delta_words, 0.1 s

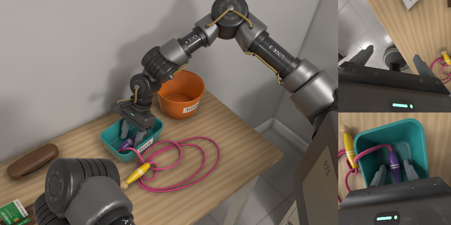R -106 792 628, -26 93 -28, -73 0 68, 50. L -152 666 209, 0 100 0, 15 0 99, 110. Camera 1720, 2 72 69, 100 -3 0

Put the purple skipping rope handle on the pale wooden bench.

R down 6 tipaway 0 L right 0
